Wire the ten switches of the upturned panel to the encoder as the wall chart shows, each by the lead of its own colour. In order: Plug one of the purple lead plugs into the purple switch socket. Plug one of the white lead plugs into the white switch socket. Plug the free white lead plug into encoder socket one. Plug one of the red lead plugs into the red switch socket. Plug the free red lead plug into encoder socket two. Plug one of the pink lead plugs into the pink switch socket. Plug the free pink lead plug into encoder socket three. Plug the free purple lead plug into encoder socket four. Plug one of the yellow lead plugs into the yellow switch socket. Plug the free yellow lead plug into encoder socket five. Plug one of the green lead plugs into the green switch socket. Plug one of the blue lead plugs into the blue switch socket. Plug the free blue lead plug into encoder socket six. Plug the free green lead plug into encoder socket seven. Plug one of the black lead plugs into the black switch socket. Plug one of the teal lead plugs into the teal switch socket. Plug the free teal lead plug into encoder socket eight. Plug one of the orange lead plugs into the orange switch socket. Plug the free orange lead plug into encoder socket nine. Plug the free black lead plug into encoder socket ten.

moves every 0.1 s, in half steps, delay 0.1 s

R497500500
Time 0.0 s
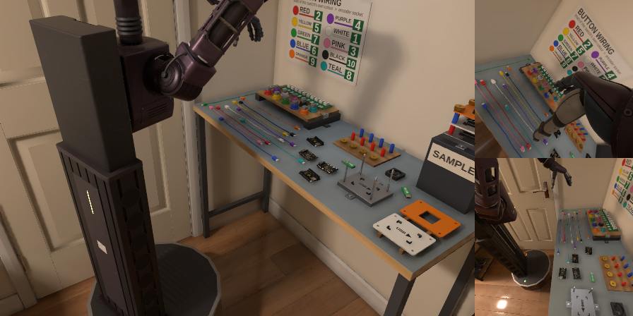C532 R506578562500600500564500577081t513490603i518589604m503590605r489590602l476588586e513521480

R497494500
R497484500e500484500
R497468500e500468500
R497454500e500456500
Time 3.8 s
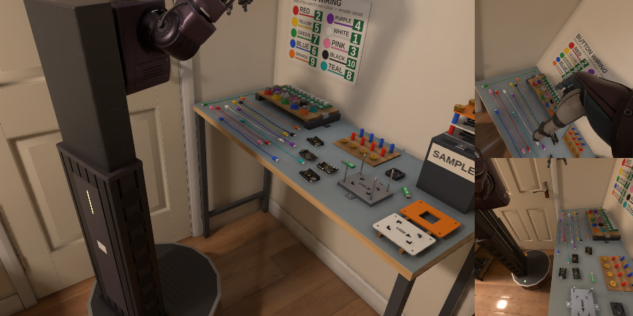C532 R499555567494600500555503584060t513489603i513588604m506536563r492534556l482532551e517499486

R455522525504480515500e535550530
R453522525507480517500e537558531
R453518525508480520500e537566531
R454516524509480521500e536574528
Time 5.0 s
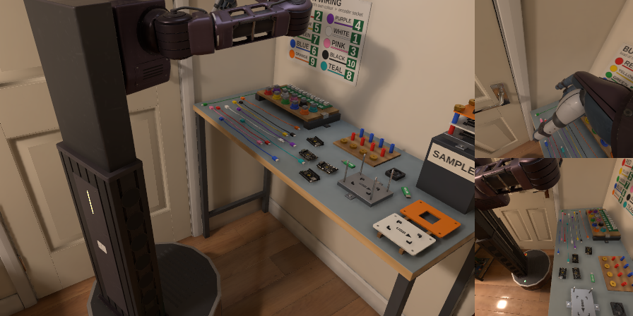C532 R481561581446583515525499597060t513489603i513588604m506536563r492534556l482532551e536545500

R547510506518514530500e500628476
R563516501516520529500e489654477
R581530496514526529500e482644463
R591538489513530526500e481608447
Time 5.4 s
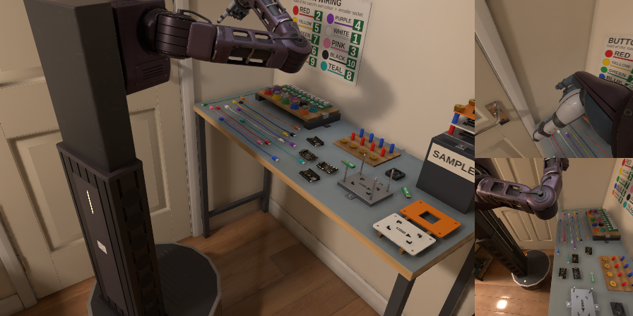C532 R491563582433567532537493593060t513489603i513588604m506536563r492534556l482532551e536568495

R599550477510534524500e475602438
R607560463505538521500e468596431
R611568451501540516500e463584427
R612578439498542513500e458576421
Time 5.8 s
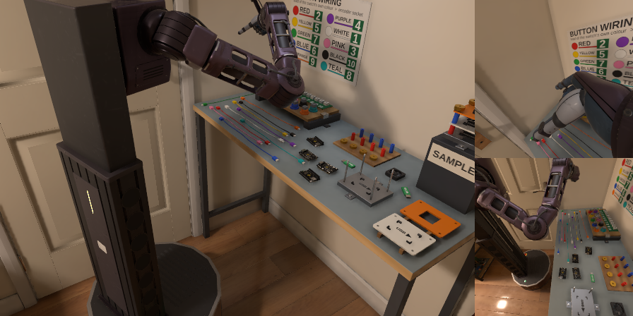C532 R513573577433554552559496580060t513489603i513588604m506536563r492534556l482532551e531589483

R611584426496542509500e456564417
R608590413491544509500e454554413
R603592399488544504500e452544412
R596588389484542501500e450534415
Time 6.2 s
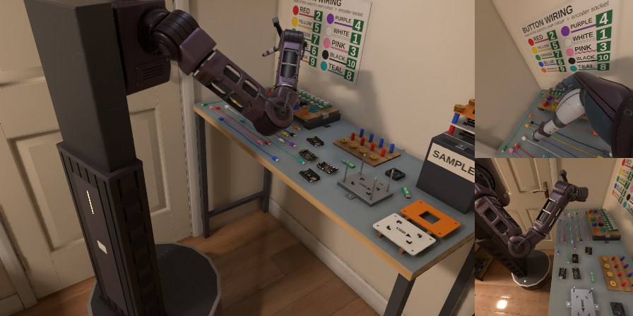C532 R536590562448552568580504560060t513489603i513588604m506536563r492534556l482532551e523603466

R586584382481540499500e451524417
R577578373478538497500e453514418
R568570369476536495500e453506420
R559560368476534495500e455498424
